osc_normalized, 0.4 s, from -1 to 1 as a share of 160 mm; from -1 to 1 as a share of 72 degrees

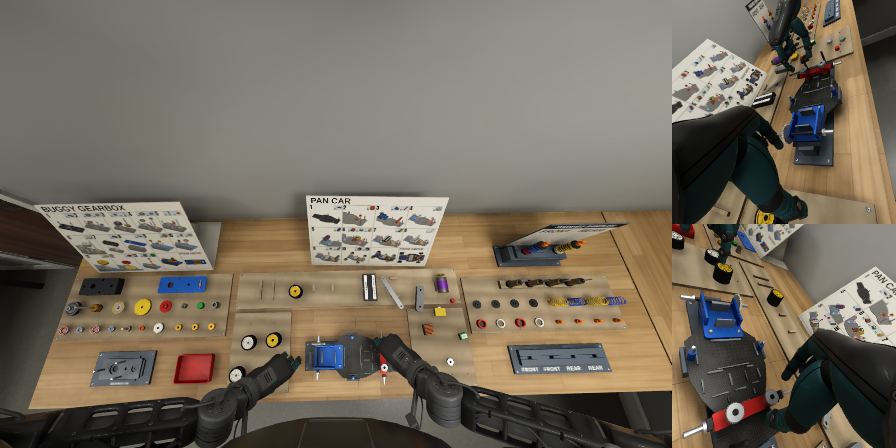R 127 -147 90, 1 -1 -100, 74 67 0, 27, tips 15 18 125, 16 76 126, 7 43 67, -10 42 60. L 80 144 110, 0 0 -100, -57 82 0, 48, tips 15 -3 125, 15 -90 126, 6 -43 74, -10 -40 66. Base. Head 0 69. Camera 216 0 887, 36 0 -93, 0 -100 0

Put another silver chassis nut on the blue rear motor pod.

[-0.198, -0.441, 0.098, 0.003, 0.006, -0.173, 0.30, 0.000, 0.000, 0.000, -0.007, -0.007, 0.000, -0.004, -0.001, 0.026, 0.000, -0.009, 0.029, -0.003, 0.003, 0.001, 0.000, 0.000, 0.000, -0.01, 0.000, 0.000, 0.000, 0.000, 0.000, 0.000, 0.000, 0.000, 0.000, 0.000, 0.000, 0.000, 0.000, 0.000, 0.000, 0.000, 0.000]
